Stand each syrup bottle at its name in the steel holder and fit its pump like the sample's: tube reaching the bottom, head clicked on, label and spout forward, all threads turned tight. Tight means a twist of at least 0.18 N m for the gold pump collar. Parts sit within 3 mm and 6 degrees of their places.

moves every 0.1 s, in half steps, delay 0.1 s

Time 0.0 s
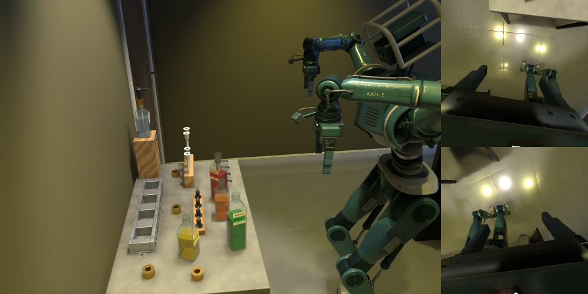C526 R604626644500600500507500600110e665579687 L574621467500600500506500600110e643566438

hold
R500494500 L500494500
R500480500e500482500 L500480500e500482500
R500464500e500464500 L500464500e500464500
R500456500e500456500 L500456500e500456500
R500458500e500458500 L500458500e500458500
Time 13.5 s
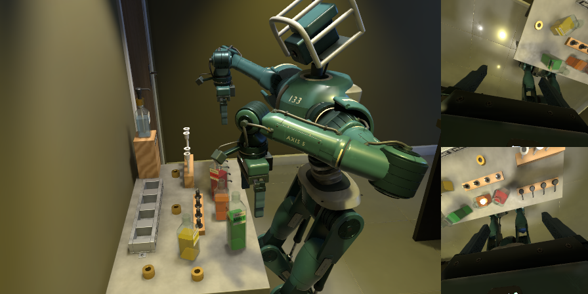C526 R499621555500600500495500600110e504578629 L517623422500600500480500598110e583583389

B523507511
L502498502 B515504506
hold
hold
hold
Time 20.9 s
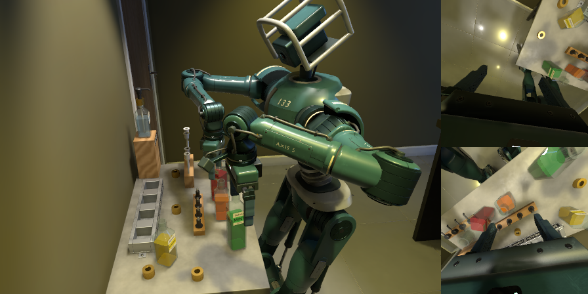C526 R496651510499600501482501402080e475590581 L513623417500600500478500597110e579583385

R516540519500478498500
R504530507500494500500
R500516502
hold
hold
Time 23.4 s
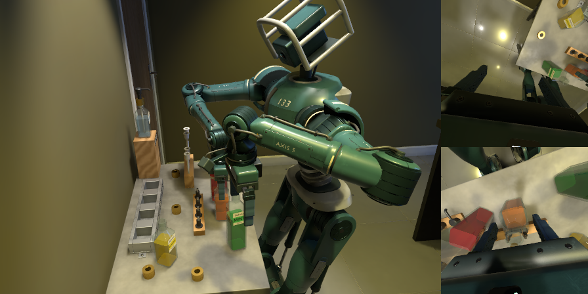C526 R500677515499600502503502400074e475605583 L513623417500600500478500597110e579583385

R500528500
R500512500
hold
R500500500
hold
R500500500500500500471
hold
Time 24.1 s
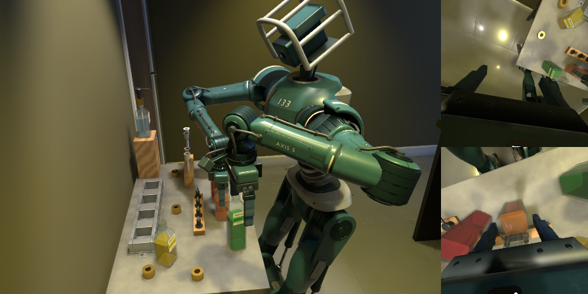C526 R500683515499600502503502400074e475608582 L513623417500600500478500597110e579583385

hold
hold
hold
hold
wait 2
R500486500
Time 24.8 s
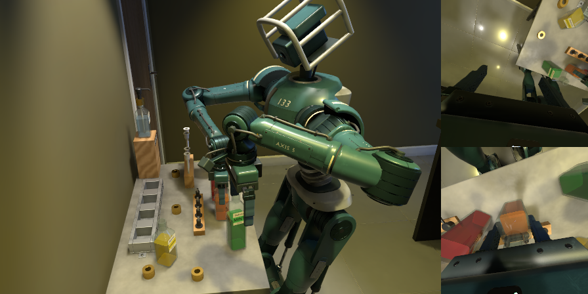C526 R500683515499600502503502400056e475608582 L513623417500600500477500597110e579583385

R498468500
R496440499498510500500e497462507
R491416498498526500500
R483412497498548500500
R472422496498566500500
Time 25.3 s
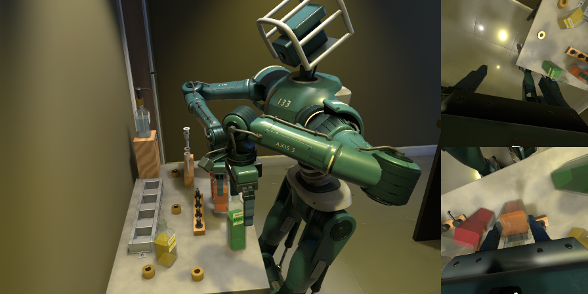C526 R499671515499600501493501400056e475602584 L513623417500600500477500597110e579583385

R464436495498578500500
R456448495496582501500
R448458495496582501500e503474516
R443466494496582501500
R439474492496584501500
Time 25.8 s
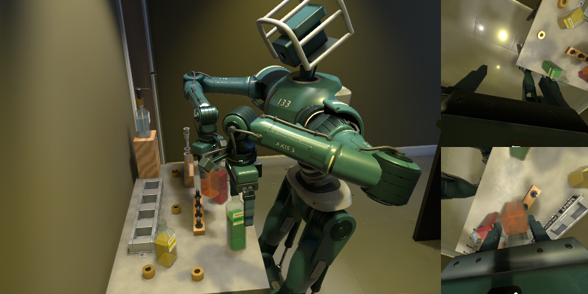C526 R488655514498600499429498430056e475594588 L513623417500600500478500597110e579583385

R435482491496584501500
R433490492494582499500
R435494493494582499500
R435498493494584499500e499500496
R435502491493584497500e498502492
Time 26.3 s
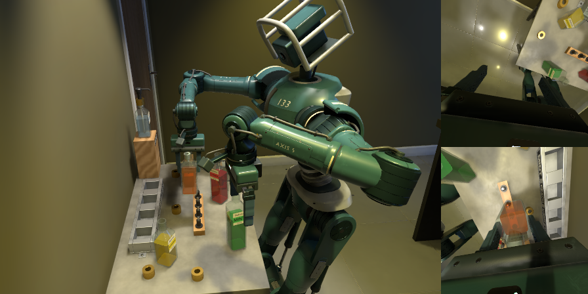C526 R471651512496600497400496502056e476593589 L513623417500600500477500597110e579583385

R433504494493582497500e498502492
R435502493493582497500e498506488
R435500493493582497500e496506482
R435504491493582497500e498504480
R429508493493582495500e497504478
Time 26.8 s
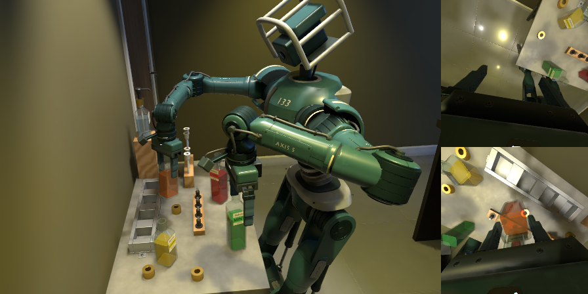C526 R452653511495600495432500574056e475594586 L513623417500600500478500597110e579583385

R427512491493580495500
R429526493493564497500
R441546494496542499500
R467542497498520500500
R490530500
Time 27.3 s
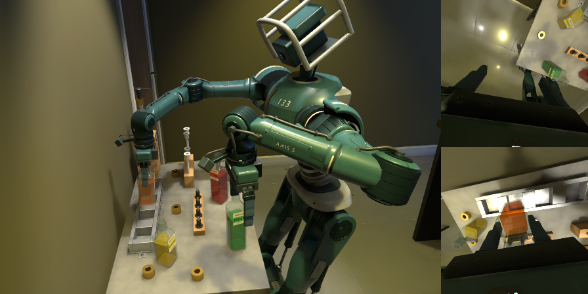C526 R434660509494600493490506599056e474599578 L513623417500600500478500597110e579583385

R500514500
R502502500
hold
hold
hold
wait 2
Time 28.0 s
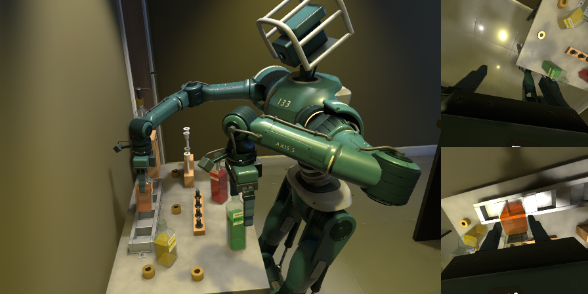C526 R432665509493600493492506600056e474602577 L513623417500600500477500597110e579583385

hold
hold
R502496502
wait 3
R500498500
R500504500498502500500
R500508500
R500508500500500500500
